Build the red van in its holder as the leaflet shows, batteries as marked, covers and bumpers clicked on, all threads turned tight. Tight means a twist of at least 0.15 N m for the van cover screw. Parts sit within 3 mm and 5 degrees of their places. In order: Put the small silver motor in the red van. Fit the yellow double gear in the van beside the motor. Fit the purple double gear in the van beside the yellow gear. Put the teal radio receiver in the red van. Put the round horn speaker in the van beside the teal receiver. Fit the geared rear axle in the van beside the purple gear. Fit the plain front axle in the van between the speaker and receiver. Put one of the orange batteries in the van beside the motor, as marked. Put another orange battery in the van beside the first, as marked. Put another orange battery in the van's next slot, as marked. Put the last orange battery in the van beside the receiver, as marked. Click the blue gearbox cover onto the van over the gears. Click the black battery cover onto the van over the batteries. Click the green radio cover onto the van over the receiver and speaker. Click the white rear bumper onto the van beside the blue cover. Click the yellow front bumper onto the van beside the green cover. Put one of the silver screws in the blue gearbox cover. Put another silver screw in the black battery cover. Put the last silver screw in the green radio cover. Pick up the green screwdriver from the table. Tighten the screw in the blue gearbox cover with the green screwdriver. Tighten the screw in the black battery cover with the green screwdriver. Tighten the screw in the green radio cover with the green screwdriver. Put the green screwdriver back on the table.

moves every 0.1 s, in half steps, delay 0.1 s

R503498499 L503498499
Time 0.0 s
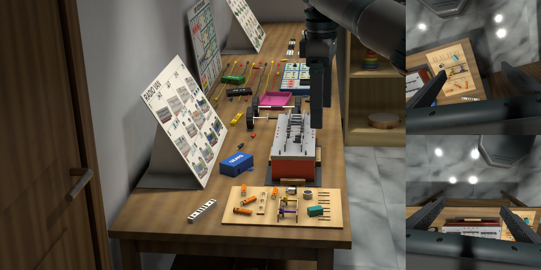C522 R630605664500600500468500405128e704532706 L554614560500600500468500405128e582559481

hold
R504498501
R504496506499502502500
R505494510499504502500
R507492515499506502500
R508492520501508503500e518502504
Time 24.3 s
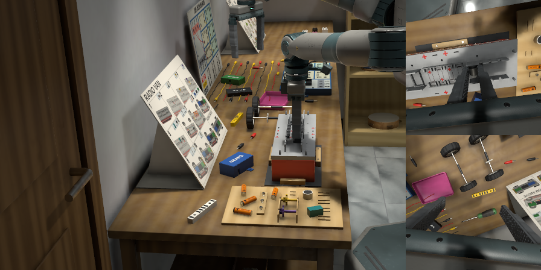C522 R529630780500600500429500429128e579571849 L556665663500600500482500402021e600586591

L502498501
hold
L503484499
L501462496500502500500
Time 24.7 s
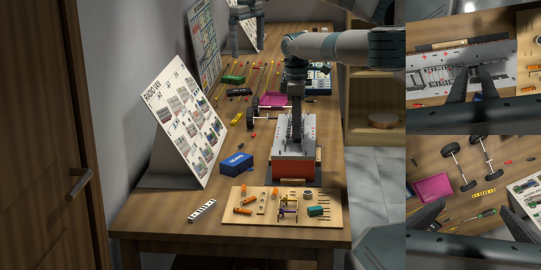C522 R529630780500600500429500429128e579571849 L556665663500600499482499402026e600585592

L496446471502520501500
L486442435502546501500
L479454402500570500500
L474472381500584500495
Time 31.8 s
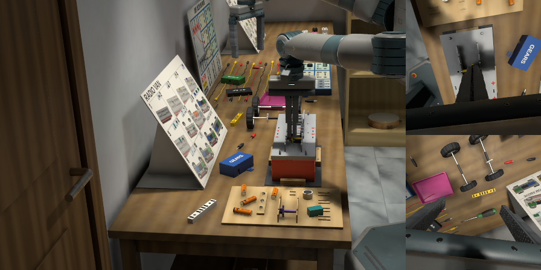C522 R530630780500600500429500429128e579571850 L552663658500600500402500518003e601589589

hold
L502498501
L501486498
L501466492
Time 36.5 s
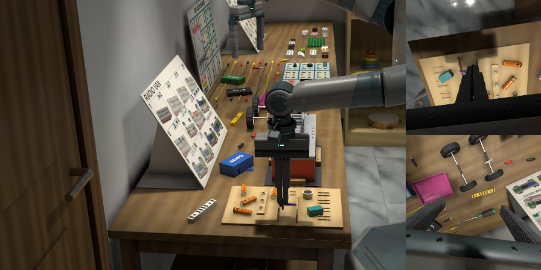C522 R529630780500600500429500429128e579571849 L536677587500600500402500518003e620599574

L521418599e490462509
L523430611e484464513
L525438616e479466518
L526444619
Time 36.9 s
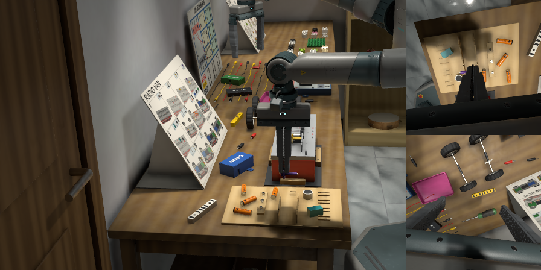C522 R530630780500600500429500429128e579571849 L539663603500600499402500518003e619592574

L525448622
L526456625
L525462627
L527470627e453478540
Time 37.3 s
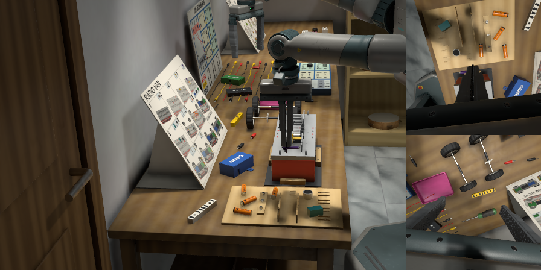C522 R530630780500600500429500429128e579571849 L543654623500600499402500518003e615587578

L525478627e452478542
L525500616502500501500e452486544
L521524599
L517544564
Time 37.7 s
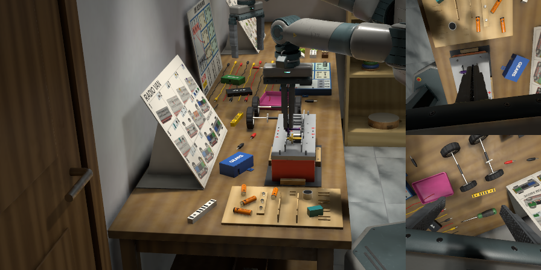C522 R529630780500600500429500429128e579571849 L547650645500600499402500518003e607583585

L510548531
L504534508
hold
hold
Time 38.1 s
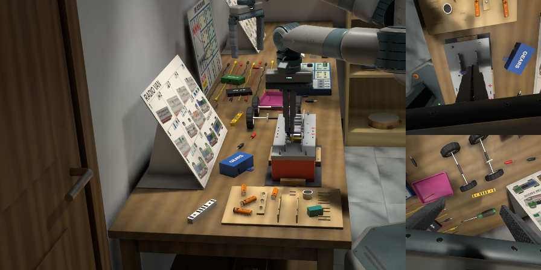C522 R529630780500600500429500429128e579571849 L549658653500600500402500518003e604586588

hold
hold
L502500501
L500504500
L500508500
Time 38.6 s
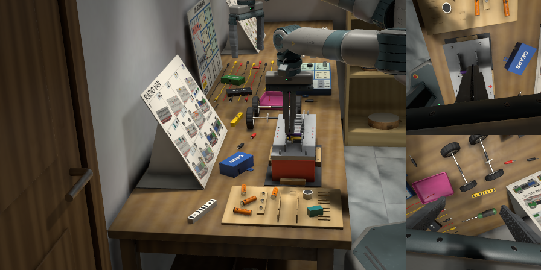C522 R529630780500600500429500429128e579571850 L549658653500600500402500518003e604586588

L500510500
L503512499
L503512499
L503512499
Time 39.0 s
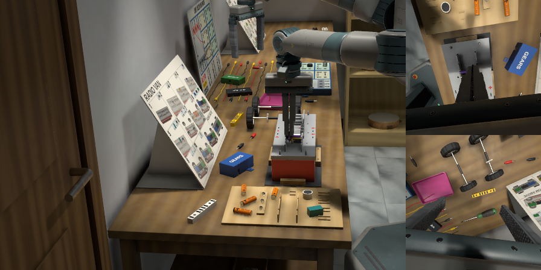C522 R529630780500600500429500429128e579571850 L549660653500600500402500518003e603587588

L503512499
L502512501
L502512501
hold
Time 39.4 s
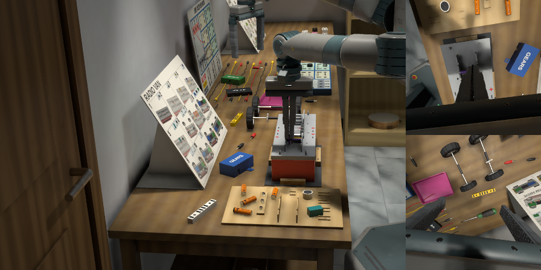C522 R529630780500600500429500429128e579571850 L549662653500600500402500518003e603589588

hold
L503500499
hold
hold
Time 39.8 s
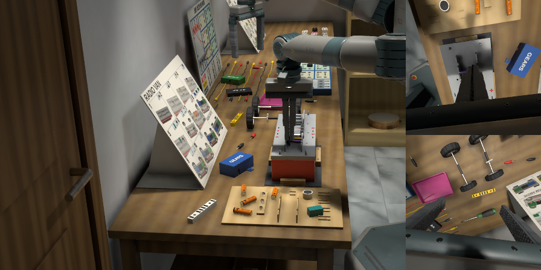C522 R530630780500600500429500429128e579571849 L549664653500600500402500518003e603589588

L503500499500502500510
hold
hold
hold
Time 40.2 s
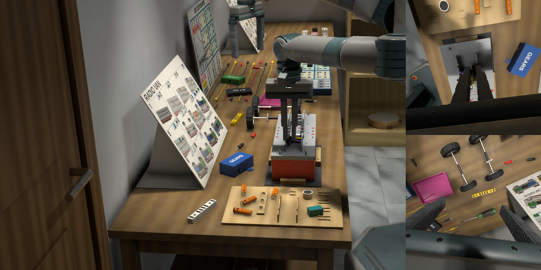C522 R529630780500600500429500429128e579571850 L549664653500600500402500519013e603589588

L501486496500496500500
L504464489500488500500
L506450462500468500500
L512452428500438500500e546478464
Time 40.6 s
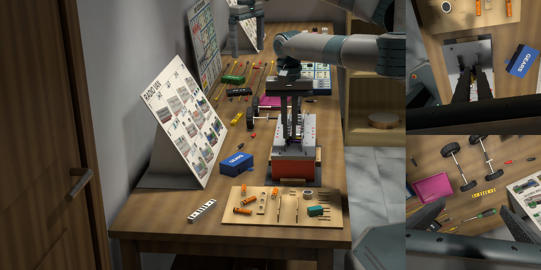C522 R529630780500600500429500429128e579571850 L549661652500600500401500515013e604589587

L516468395500412500507e563482451
L519484379500398500500
L519496375500394500509
L518504372500392500500
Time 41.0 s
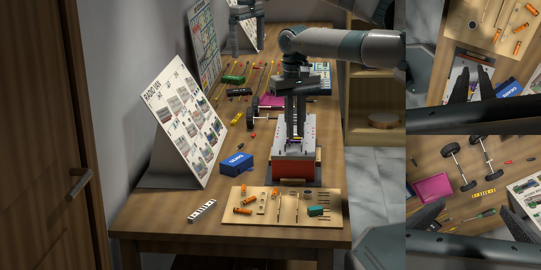C522 R530630780500600500429500429128e579572850 L551655635500600500406500465029e613585579

L518512372500392500508
L519518375500392500500e566512460
L519526375500394500500e559514467
L519530375498394499500e555512471
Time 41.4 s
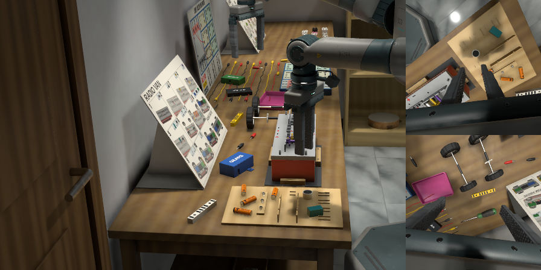C522 R529630780500600500429500429128e579572850 L554658613500600501447500415037e626588571

L517542378498396499500
L516556387498402499500
L514564411500424500500
L509564446500454500500
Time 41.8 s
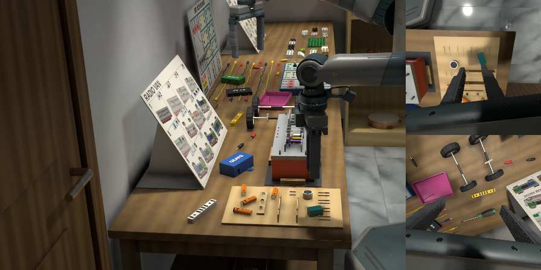C522 R530630780500600500429500429128e579572849 L556664594500600500498500400037e636591566

L504550478
L502528494497494501500
hold
hold
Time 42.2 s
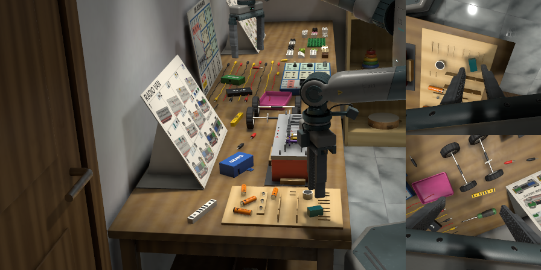C522 R529630780500600500429500429128e579572849 L556674587500600500519500402037e638595564

hold
hold
L499514502
L499532502500498500500
L499550502
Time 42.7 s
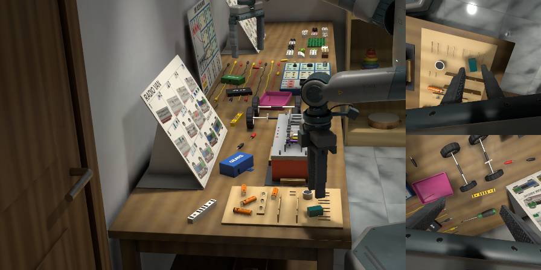C522 R530630780500600500429500429128e579572849 L556675587500600500519500402037e638595564

L499556502
L501550503500498500500e483514506
L501538503
L501520503
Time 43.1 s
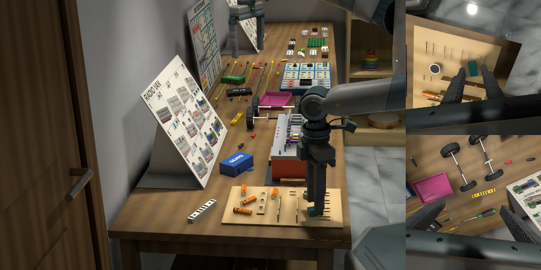C522 R529630780500600500429500429128e579571849 L556684588500600500520500402037e637599565

hold
hold
L502498501
L502498501500500500463
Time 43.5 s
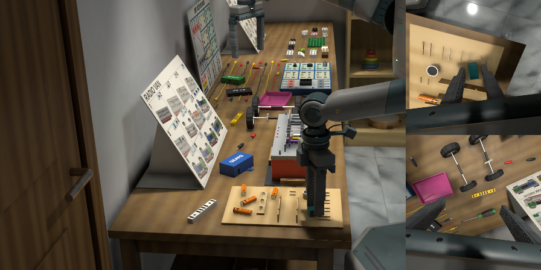C522 R530630780500600500429500429128e579571850 L556687588500600500520500402037e636599565

hold
hold
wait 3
L502472505
L501444513500502500500
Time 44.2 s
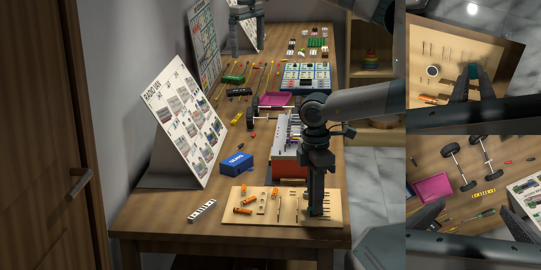C522 R530630780500600500429500429128e579571850 L556687588500600500520500402019e636599565

L502416539500504500500
L505408568500508500500
L505412596500510500500e474462514
L505422613500512500500e463464518
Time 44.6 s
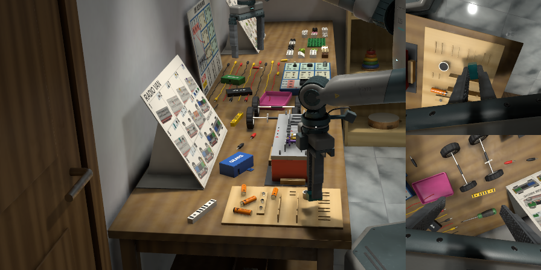C522 R530630780500600500429500429128e579571849 L556676593500600500518500402019e636595565

L505434624500512500500e452466525
L506444628501512498500e444470530
L506452632501512498500e435470538
L506458634503514499500e431472543
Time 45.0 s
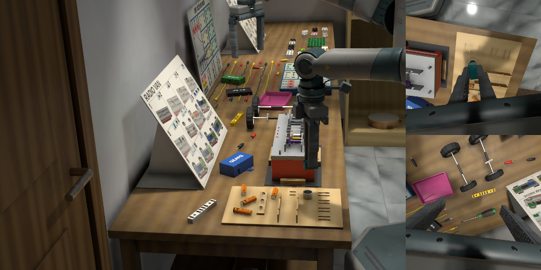C522 R530630780500600500429500429128e579571849 L557664613500600499511499401019e630589569

L507464637502514501500e427476548
L507470637502514501500e425474553
L506472639502514501500
L506476639503514499500
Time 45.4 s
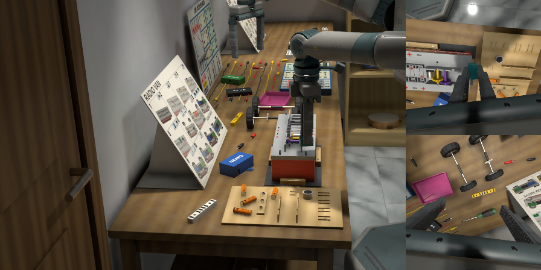C522 R529630780500600500429500429128e579571849 L558657636500600499503499400019e618584576

L506480639501514498500
L506484639501514498500
L506488639502514501500e419480587
L506490639502514501500
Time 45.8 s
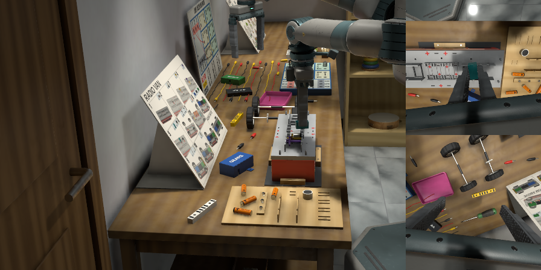C522 R529630780500600500429500429128e579571849 L559654660500600499495499400019e604580589

L506496639502514501500
L507504637502514501500
L506520628502512501500
L508536612502510501500
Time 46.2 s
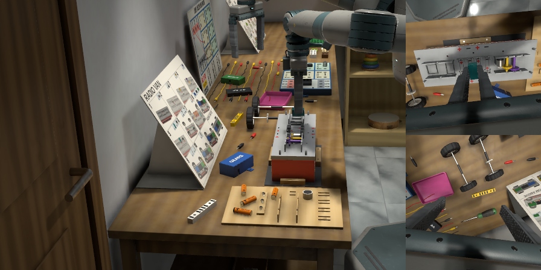C522 R530630780500600500429500429128e579571849 L560653684500600499487500401019e590577606

L504548574e459524564
L504550536502504501500
L503536510
hold
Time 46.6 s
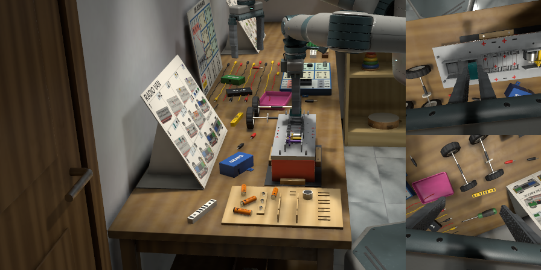C522 R529630781500600500429500429128e579571849 L560659699500600499482500402019e583581618

hold
hold
hold
L503500497
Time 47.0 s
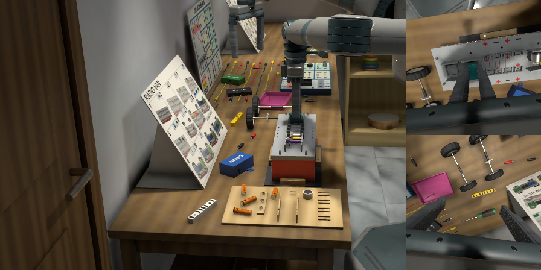C522 R529630780500600500429500429128e579571849 L561663700500600500482500402019e582582618

L503502497
L503506497
L503510499
L503512499
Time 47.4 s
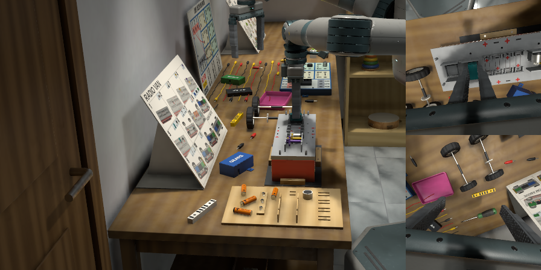C522 R529630780500600500429500429128e579571849 L561664700500600500482500402019e582583618

L503512499
L503512499
L503512499
L503508499
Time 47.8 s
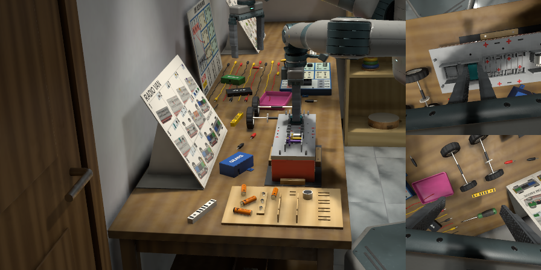C522 R529630780500600500429500429128e579571850 L561666700500600500482500402019e582584618

L503504499
hold
hold
L503502499500500500510
hold
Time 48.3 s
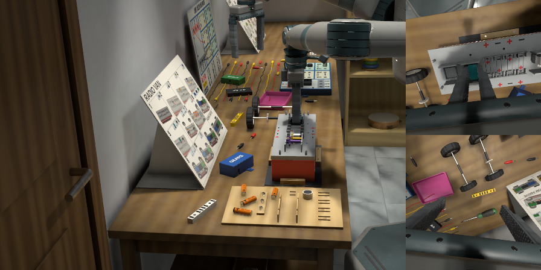C522 R530630780500600500429500429128e579571850 L561667700500600500482500402019e582585618

hold
hold
L502486494
L502464490
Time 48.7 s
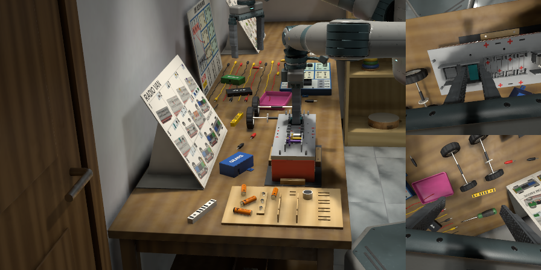C522 R529630780500600500429500429128e579571849 L561667700500600500482500402029e582585619

L500448466499498502500
L498444431
L498454397500496500500
L497468375501494498500e566488403
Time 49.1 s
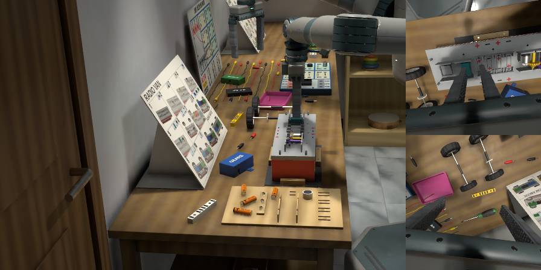C522 R529630781500600500429500429128e579571849 L560660693499600500482500402029e585581614

L496480366500494500504
L495488364500494500500
L495494364498494499504
L495498364
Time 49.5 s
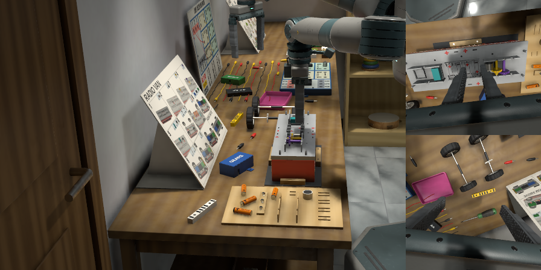C522 R529630780500600500429500429128e579572849 L559656670500600501486500401036e597580597

L495502364498496499504e575516425
L495506364500494500500e578518429
L497510364e574516438
L497516364499494502500
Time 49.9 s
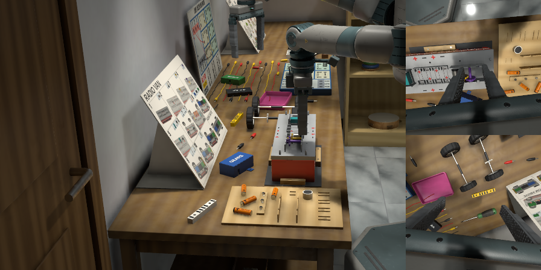C522 R529630780500600500429500429128e579571850 L557657647500600501489501401040e610583583

L496522366497496501500
L496530368497494501500
L497542377
L496558390498496499500
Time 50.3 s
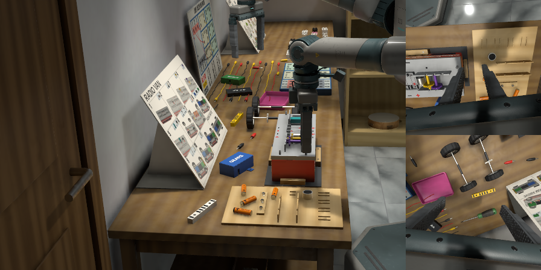C522 R530630780500600500429500429128e579571850 L556661624500600500492500400040e623587573

L496566418500496500500e525528484
L498566452e512526492
L501548481
L501526496
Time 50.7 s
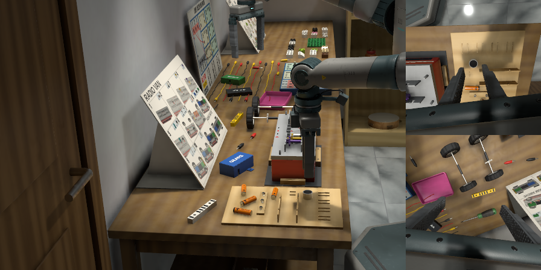C522 R529630780500600500429500429128e579571850 L555672610500600501494501400040e629592569

hold
L502500501
hold
hold
L501514503
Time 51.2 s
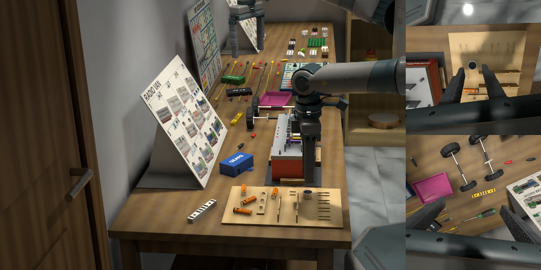C522 R530630780500600500429500429128e579571849 L555675610500600500494500400040e629594569

L500532504498500499500
L502550505
L502554505
L501548503
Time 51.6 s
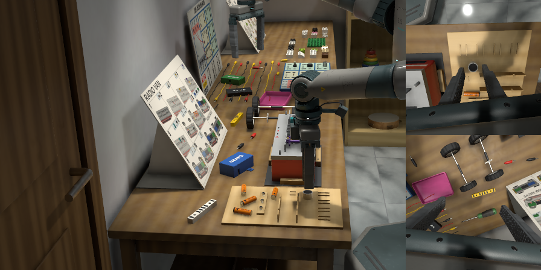C522 R529630780500600500429500429128e579571849 L555680611501600500494500400040e628596569

L501538503
L502522501499500502500
hold
hold
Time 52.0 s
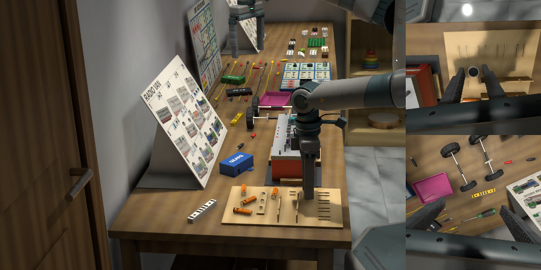C522 R529630780500600500429500429128e579571849 L555687611500600499494500400040e627599569

hold
L502498501500500500460
hold
hold
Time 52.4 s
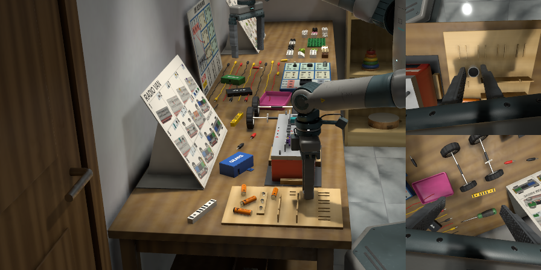C522 R530630780500600500429500429128e579571850 L555687611500600499494499400025e627600569

hold
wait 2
L501470503
L502442507e497472503
L502408524e497458503
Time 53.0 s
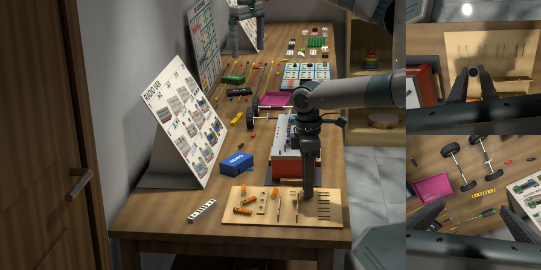C522 R529630780500600500429500429128e579571850 L555685611500600499494499400024e627599569

L506392543500502500500e485450512
L507388569
L508400588501504498500
L510414606
